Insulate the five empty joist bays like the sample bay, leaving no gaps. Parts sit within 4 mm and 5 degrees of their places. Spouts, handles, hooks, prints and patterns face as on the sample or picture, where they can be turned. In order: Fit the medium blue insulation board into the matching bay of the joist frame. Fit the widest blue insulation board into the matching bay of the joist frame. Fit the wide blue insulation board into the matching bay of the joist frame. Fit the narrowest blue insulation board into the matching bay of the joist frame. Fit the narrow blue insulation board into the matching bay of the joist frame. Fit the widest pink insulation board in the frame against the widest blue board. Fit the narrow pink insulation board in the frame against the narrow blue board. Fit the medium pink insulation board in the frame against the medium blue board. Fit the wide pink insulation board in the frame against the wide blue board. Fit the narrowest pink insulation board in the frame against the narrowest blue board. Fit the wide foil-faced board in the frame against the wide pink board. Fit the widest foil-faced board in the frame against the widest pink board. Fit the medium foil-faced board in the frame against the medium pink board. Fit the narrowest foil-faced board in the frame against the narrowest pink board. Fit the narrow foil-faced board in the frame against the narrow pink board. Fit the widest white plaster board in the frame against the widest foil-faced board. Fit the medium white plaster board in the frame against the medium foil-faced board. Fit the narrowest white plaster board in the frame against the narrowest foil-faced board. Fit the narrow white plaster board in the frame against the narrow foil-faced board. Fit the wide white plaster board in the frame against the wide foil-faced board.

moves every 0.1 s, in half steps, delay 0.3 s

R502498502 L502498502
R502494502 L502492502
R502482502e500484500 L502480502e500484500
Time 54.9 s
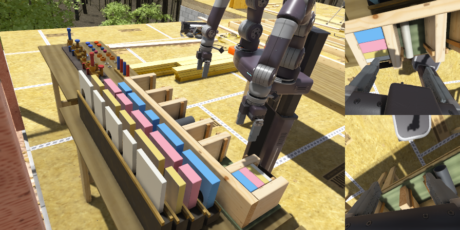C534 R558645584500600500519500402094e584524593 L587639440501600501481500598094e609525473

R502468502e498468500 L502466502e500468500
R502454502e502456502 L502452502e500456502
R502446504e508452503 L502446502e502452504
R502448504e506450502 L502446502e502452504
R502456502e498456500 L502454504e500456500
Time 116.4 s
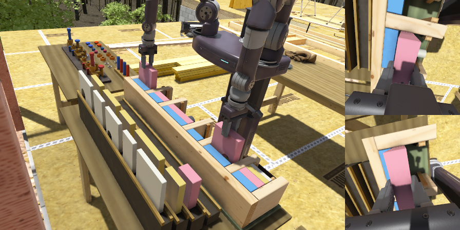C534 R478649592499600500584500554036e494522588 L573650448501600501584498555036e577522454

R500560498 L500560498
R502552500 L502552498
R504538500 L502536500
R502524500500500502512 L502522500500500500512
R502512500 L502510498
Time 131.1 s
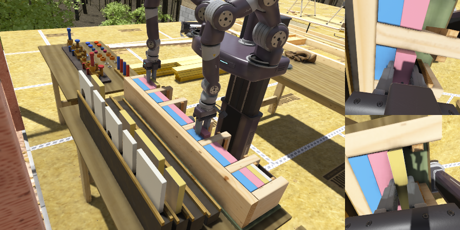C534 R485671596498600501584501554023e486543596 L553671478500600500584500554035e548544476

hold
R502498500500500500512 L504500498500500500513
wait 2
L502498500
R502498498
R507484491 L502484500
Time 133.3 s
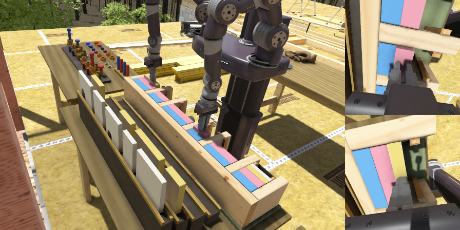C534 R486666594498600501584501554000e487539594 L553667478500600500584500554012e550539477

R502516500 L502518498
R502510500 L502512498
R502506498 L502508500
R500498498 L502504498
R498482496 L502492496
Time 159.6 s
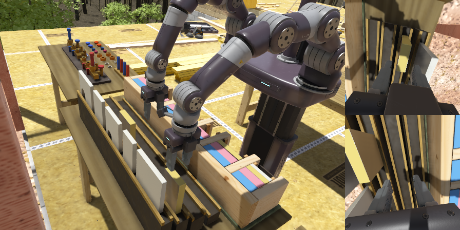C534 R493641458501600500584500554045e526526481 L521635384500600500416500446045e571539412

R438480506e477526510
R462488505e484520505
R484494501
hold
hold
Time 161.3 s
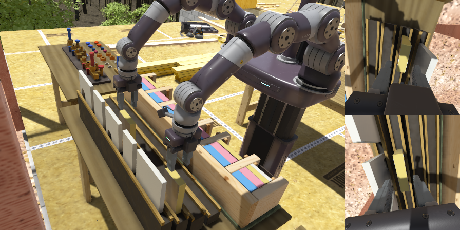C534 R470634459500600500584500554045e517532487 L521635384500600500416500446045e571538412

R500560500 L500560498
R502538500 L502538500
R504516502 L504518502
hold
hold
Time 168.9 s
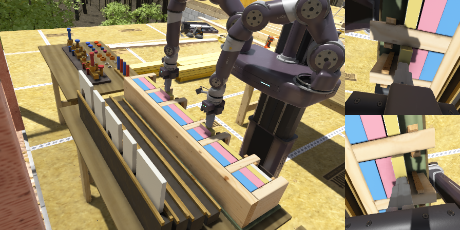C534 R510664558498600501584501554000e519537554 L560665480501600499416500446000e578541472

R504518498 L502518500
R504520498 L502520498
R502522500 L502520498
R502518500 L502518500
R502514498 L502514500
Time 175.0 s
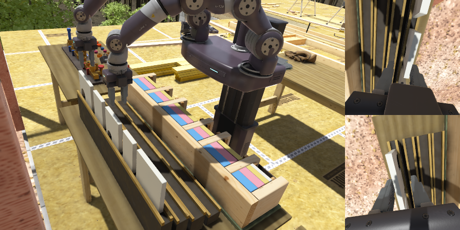C534 R412626530500600500585500553036e467525536 L464627451501600499416500446036e521530459

R483500479 L485498481500498500500
R485498481500498500500e493514492 L489498481e485508489
Re498510494 L495498488
R502496496 L502496496500500500500
hold
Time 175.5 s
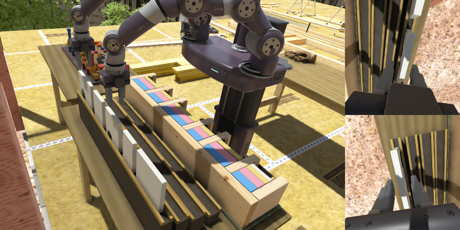C534 R410626526500600501584500553036e466527535 L461627448500600499416500445036e520532457

hold
hold
hold
R502526496 L500530496
R502554496500502500500 L498558494500500502500
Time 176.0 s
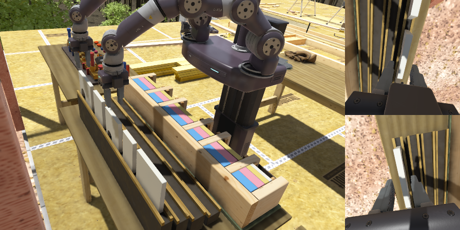C534 R409625526500600501584500554036e466528534 L461626447501600499416500445036e519532456

R502560496 L500564494
R502546498 L500546496
R504528500 L504530500
R506516500 L504516502
R506504500 L506508502
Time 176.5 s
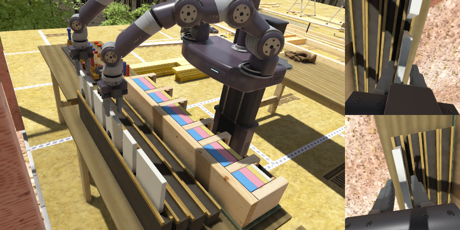C534 R408635525500600501585499553036e464535533 L460637446501600499416500445036e517539456

R504500500500500502474 L504502500500500500474
hold
hold
hold
R502496500500500500493 L504496500
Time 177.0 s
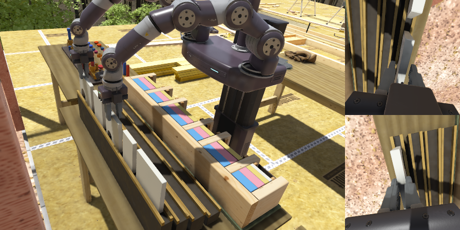C534 R409639525500600500585500553016e463538533 L460641446500600499416500445017e516543456

R502482500 L504482500500500502493
R506462500 L506464500500504502500
R524440502 L516442503500518500500
R549432509 L535432508500534500500
R577448517 L551448515498552500500
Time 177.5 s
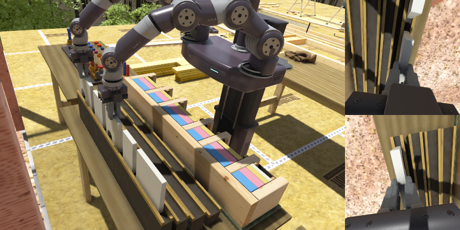C534 R408638525500600501585499553016e463537533 L460639446500600500416500446016e516542456

R604474523 L561474518498566500500
R616492526 L563492520500572500500
R616498526 L561494518500574500500
R616500524 L561496516500572498500
R616498526 L561496518498572498500
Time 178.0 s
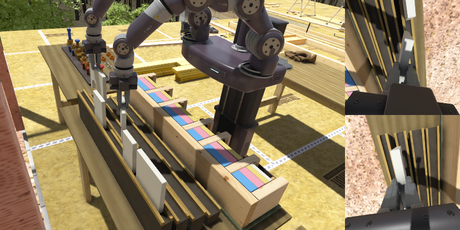C534 R425627529498600501585501553016e472520535 L470629449499600499401499485016e523528458

R618496526 L563496518498574498500
R618498526 L565496520500574498500
R618498526498500498500 L565498518500572498500
R616498526 L563498518500572500500
R610498525 L563498518500574500500
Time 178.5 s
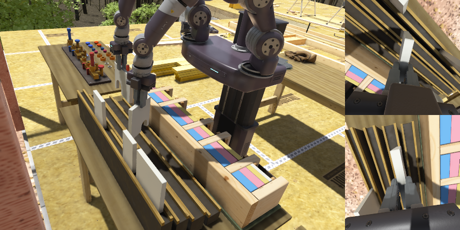C534 R454628536499600501585501553016e483508538 L486629454499600499414500550016e531519460

R600498521 L563496518500572498500
R575498515 L563496518500572498500
R549498509e515500507 L561498518500572498500
R522498503e510502503 L561498516498574500500
R508496499e506502502 L561498518498574500500
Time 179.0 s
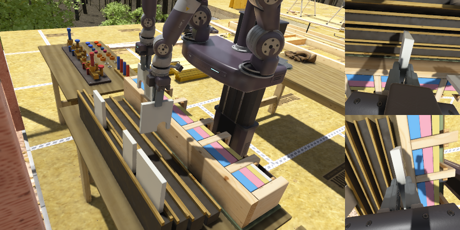C534 R482629542499600500585501553016e493503542 L502629460499600500463500593016e538513463

Re502500500 L563496520500572500500
L563498520500572498500
L563498518498574498500
L563498518498572500500
R504496500 L561498518498568500500
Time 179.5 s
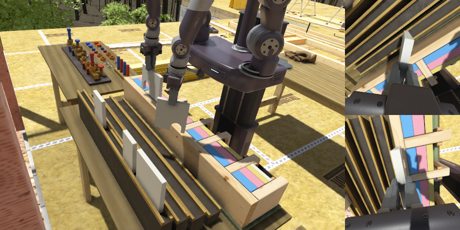C534 R486629543499600500585500553016e495503543 L517630465499600500528500596016e546509465

L553498516500562498500
L541496511500546498500
L524496506500528500500
L512496503
L506496502500504500500
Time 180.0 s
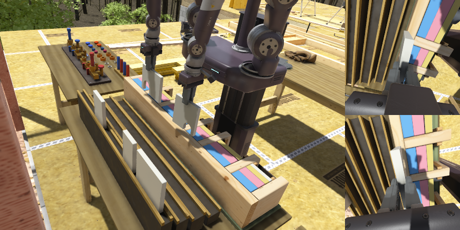C534 R486629543499600500585501553016e495503543 L531630469499600500576501565016e552506468

hold
hold
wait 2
R504496502e502502502
Re502502502
hold
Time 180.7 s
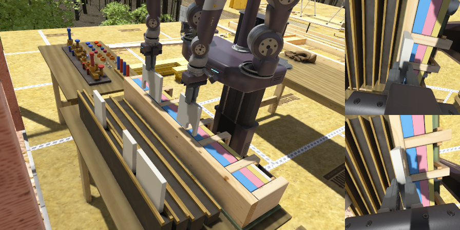C534 R486629543499600500585501553016e495503543 L534630470499600500584500555016e554506469

hold
hold
B498502500
B492510500
B483521500
R514494497500500500500 B474533500
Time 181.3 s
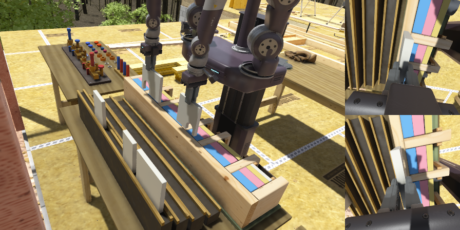C534 R486629543499600500585501553016e495503543 L534630470499600500584500555016e554506469

B467541500
L516496495 B462547500
B460549500
B461548500
B464544500
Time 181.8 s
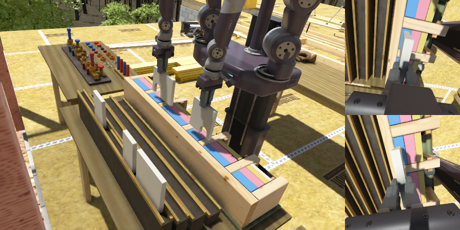C534 R504629537500600500585500553016e511502538 L552630464499600500584500555016e570505464

B469538500
B476529500
B485518500
hold
hold
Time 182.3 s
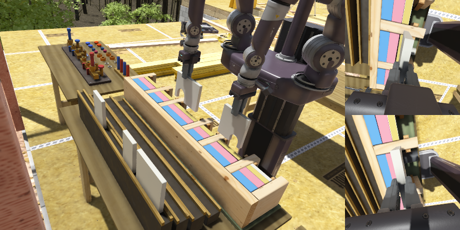C534 R533629528499600500585501553016e539503529 L581630455499600500584501555016e598506455

hold
hold
hold
hold
hold
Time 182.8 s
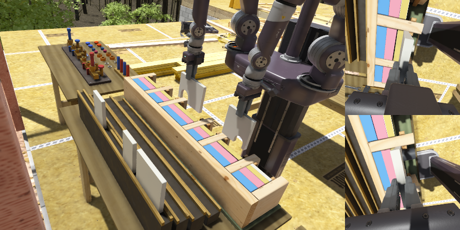C534 R535629527500600500585500553016e545503528 L583630454499600500584500555016e604506453

hold
hold
hold
R500506500 L500506500500500498500
R502514498 L504514498
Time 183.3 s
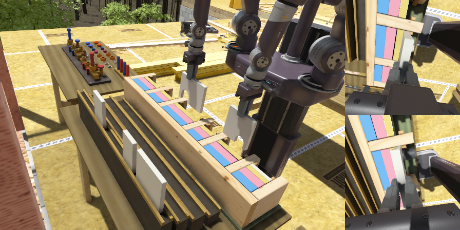C534 R536629527500600500585500553016e545503527 L584630454499600500584501555016e604506453

R502518498 L504518498
R502516498500498498500 L502514498
R504508498 L500506500
L502500500
hold
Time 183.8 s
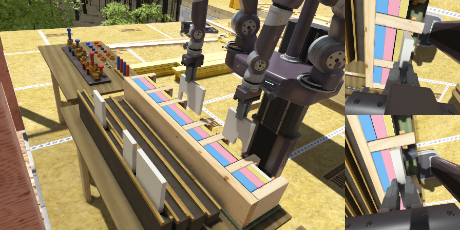C534 R535633527500600500585500553016e542506527 L584634454500600500584500555016e601508453

hold
R508506499e486512499 L508506497
R510518499500502502500e476522498 L512518495
R510522499e474526500 L510522497500502498500
R504518500e482522501 L504518498
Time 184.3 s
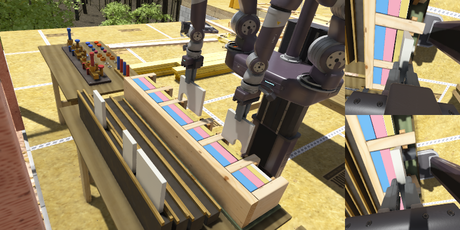C534 R535634527500600500584500554016e541507527 L583635454500600500584500555016e600509453

R502514500 L502516500
R502512500 L502514500
R504506500 L504506500
hold
R504496500
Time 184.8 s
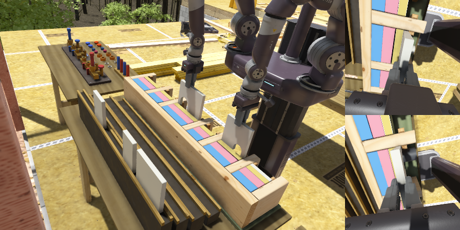C534 R536640527500600500585500553016e535513526 L584641454501600500584499554016e597514453

hold
R504498500e486504501 L504498500e488502501
R502512500 L502512500
R502528498 L502530500
R502544498 L502546498
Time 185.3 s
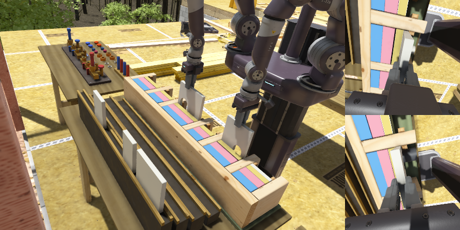C534 R536641526499600500585500553016e534514526 L584642454501600500584499554016e596515453

R502552498 L502554498
R502556500 L504558498
R504556500 L504560500
R504556500 L504558500
R504556500 L504556500
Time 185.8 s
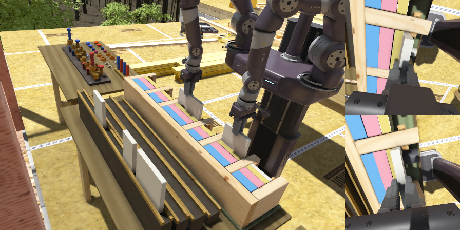C534 R536653526499600500585500553016e527525525 L584653453501600500584499554016e589524453

R504548500 L504548500
R504538500 L504538500
R504522500 L504524498
R504510500 L504510500
L504500500
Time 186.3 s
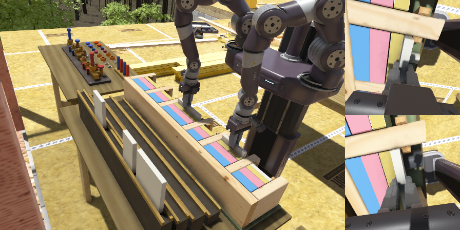C534 R536668526499600500585500553016e521542525 L584669453501600500584499554016e583540454

hold
hold
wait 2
R502494498
hold
hold
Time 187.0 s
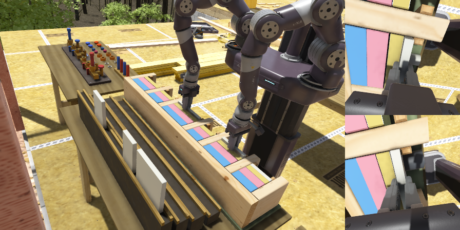C534 R536671526499600500585500553016e520546525 L584671453501600500584499554016e582544454

hold
R504498500500500500510 L502500498500500500510
R504498500500500500508 L502500498500500500508
hold
L502500500
hold
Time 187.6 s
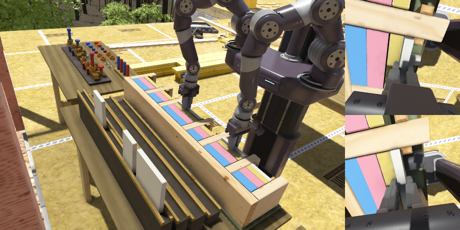C534 R536671526499600500585500553026e520546525 L584671453501600500584499554021e582544454

hold
R502490498 L502492498
R500474498 L500478498
R485458489500500500512 L484458493500500502512
R464446476 L461444483
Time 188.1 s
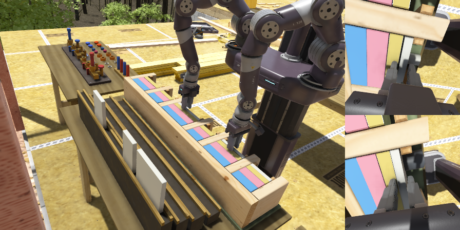C534 R536671526500600500585500553024e520546525 L584671453501600500584499554024e582544454

R443440464 L438440472
R429440457 L422442467
R421444453 L413444464
R419446453 L411446464
R421446453 L411446464
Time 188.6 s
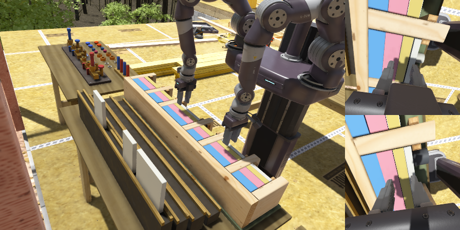C534 R529660522500600500585500553036e522534520 L576661450500600500584500554036e583534450

R421444453 L414446466
R421444453 L416444466
R421446451 L415444464
R421446451 L413446464500500500500
R421446451 L414446466
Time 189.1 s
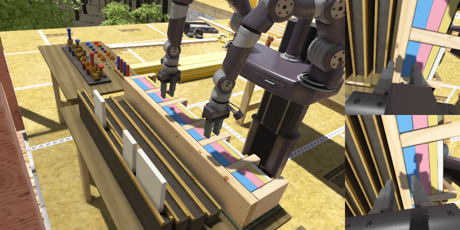C534 R507646509500600501585500553036e525521514 L553647441501600500584499554036e581526444

R423446453 L416448468
R429450459 L422450469
R444460466 L438460474
R462472476 L461472483
R481484487 L479484491
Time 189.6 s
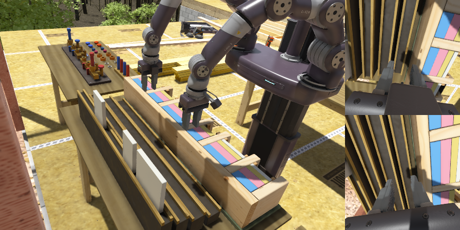C534 R486632497500600501585500553036e525518509 L530633431501600500584499554036e577525440

R496492494 L494492496
hold
hold
hold
B503499500
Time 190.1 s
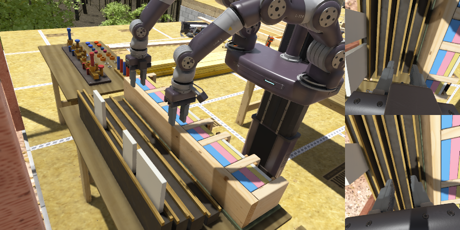C534 R476626491500600500585500553036e524519507 L519627427501600500584499554036e573527438

B513495500
B526490500
B538485500
B546482500
B549480501
